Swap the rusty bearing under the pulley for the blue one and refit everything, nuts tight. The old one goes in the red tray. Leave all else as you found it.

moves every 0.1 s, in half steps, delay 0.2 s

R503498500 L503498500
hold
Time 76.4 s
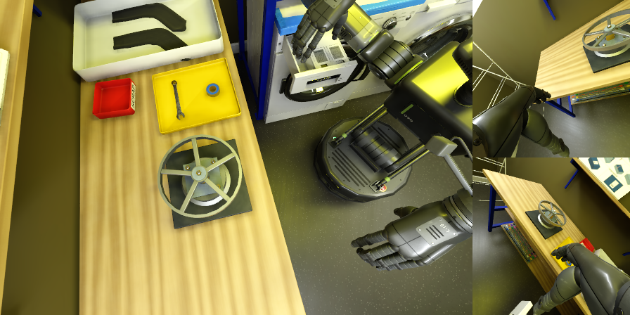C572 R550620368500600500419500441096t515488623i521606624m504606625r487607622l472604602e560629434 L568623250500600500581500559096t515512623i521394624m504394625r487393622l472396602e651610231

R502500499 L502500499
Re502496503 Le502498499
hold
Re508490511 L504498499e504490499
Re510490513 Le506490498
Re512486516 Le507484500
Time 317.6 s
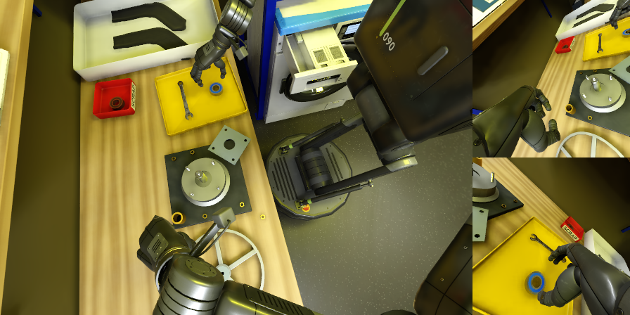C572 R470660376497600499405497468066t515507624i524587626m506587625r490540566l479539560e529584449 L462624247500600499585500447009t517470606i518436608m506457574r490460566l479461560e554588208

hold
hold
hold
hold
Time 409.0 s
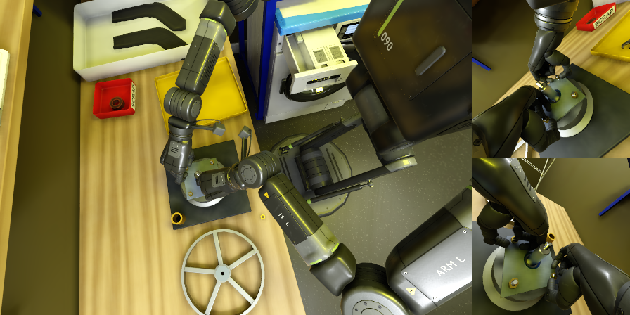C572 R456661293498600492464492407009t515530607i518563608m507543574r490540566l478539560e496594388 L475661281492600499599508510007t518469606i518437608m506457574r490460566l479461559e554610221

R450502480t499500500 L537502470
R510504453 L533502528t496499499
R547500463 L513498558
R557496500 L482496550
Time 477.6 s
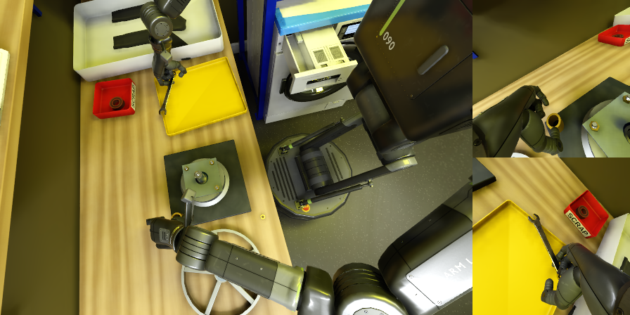C572 R437666381541591512415542469015t517526606i517569609m506543574r490540566l478539559e498574416 L446662257495595530600503506030t516484607i516421608m506457574r490460566l479461559e547602222

hold
hold
hold
Rm501500501
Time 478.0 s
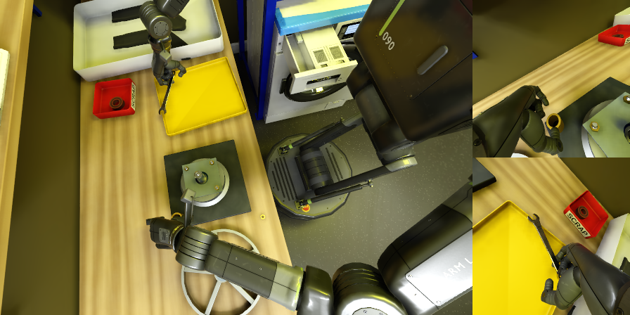C572 R437666381541590512415543469015t517526606i517568608m506543574r490540566l478539559e498574416 L446662257496595530600503506030t516484607i516421608m506457574r490460566l479461559e547602222

hold
R500496497m500501501
R502496496
hold
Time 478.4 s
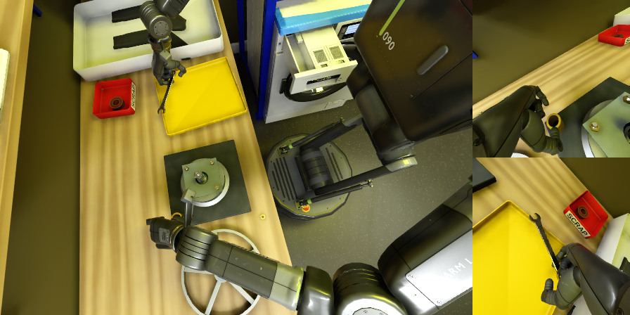C572 R437666381541590512415543469014t517526606i517567608m507543574r490540566l478539559e498574416 L446662257496595530600503506030t516484607i516421608m506457574r490460566l479461559e547602222

hold
hold
hold
R499500498501504504500t500501500i500498499
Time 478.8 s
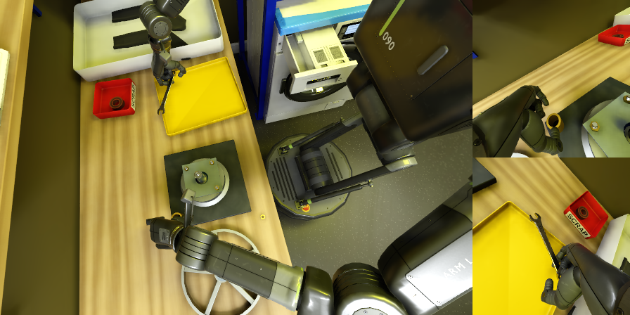C572 R437666380541590512415543469015t517526606i517567608m506544574r490540566l478539559e498574416 L446662257496595530600503506030t516484607i516421608m506457574r490460566l479461559e547602222

R496502498499508508500t500502500i500497499m500500499
R495504496500516513500t501504499i501496498m500500497r500500497l501501498
R492506496499520516500t500501500i500499500m500500501r500500501l501500500
R489510496500526520500i500501500r500500501
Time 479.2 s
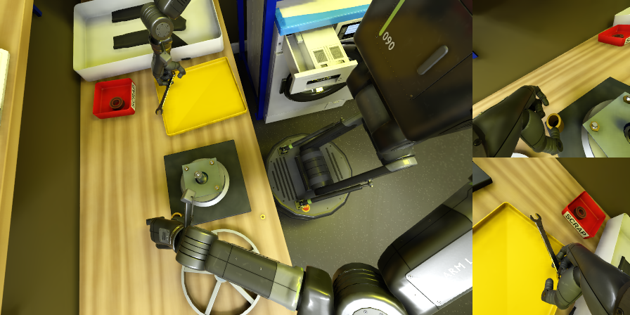C572 R436666380539591511413540471014t517527606i517567608m506544574r490540566l478539559e498574416 L446662257496595530600503506030t516484607i516421608m506457574r490460566l479461559e547602222

R485512496501530524500t500498501
R485512494499530526500m500500502l500500501
R486512491499530526500e502510499
R487514492499530526500m499500502e502522499
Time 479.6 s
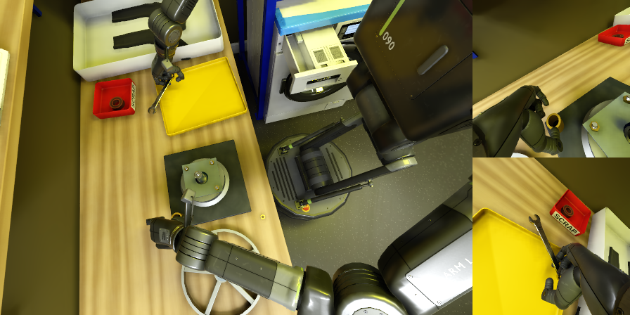C572 R433669379526596505404527489013t517528606i517568608m506544574r490540566l479539559e498573417 L446662257496595530600503506030t516484607i516421608m506457574r490460566l479461559e547602222

R486514495501530524500e503530498
R486510495499528523500
R487508492498524521500i500498499
R491512494499518516500
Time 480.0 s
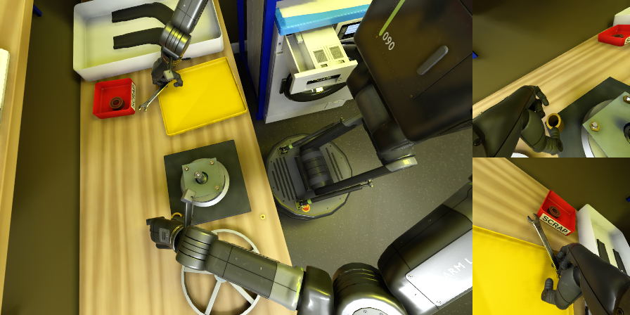C572 R429672378511599501401510509014t517527607i517568608m506543575r490540566l479539560e499576417 L446662257496595530600503506030t516484607i516421608m506457574r490460566l479461559e547602222

R495516496500514510500
R499522498500508507500m501501501
R500524500
R503516500m500501500
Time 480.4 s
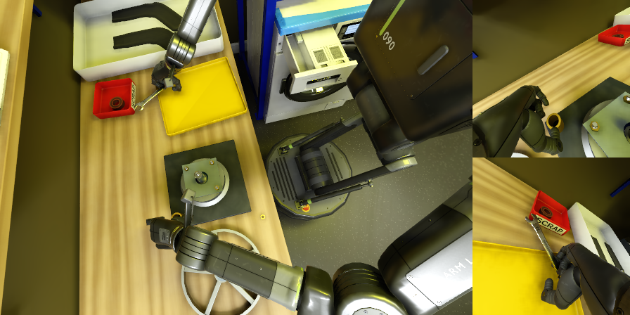C572 R427676377501600500402501521014t517527607i517567608m506543575r490540566l479539560e499580415 L446662257496595530600503506030t516484607i516421608m506457574r490460566l479461559e547602222

R502504499i500498499
Ri500499499
Rm500500501
hold
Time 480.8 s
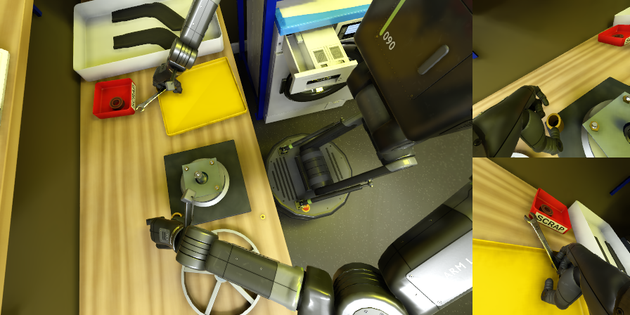C572 R426678377500600500402500521013t517527607i517566607m506544574r490540566l479539560e499583414 L446662257495595530600503506030t516484607i516421608m506457574r490460566l479461559e547602222

hold
Rt500505500i500495500
hold
R503500500
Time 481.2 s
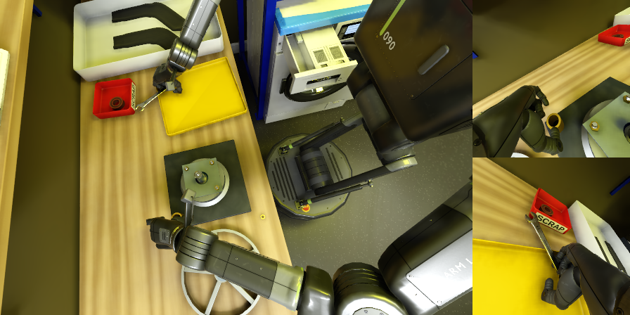C572 R426678377500600500402500521013t517527606i517566607m506544574r490540566l479539560e499583414 L446662257496595530600503506030t516484607i516421608m506457574r490460566l479461559e547602222

Rt500502500i500495500
hold
Rt500502500i500495500m500499500
Rt500503500i500495500m500499500
